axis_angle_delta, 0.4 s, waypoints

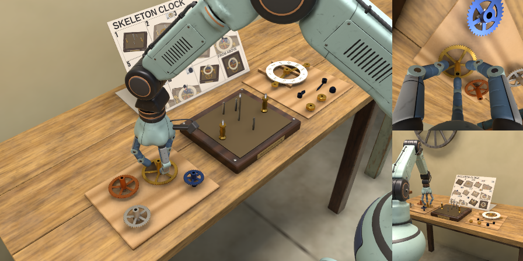R 531 102 50, 0 0 -100, 0 100 0, 38, tips 0 -28 146, 23 13 147, -23 13 147. Base. Camera 60 620 758, 42 -62 -66, -84 -54 -3

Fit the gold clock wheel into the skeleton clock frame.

gripper: 2.5; thumb: 0.0 0.7 0.0; index: -0.6 -0.4 0.0; middle: 0.6 -0.3 0.0
base: 0.0 0.0 0.0
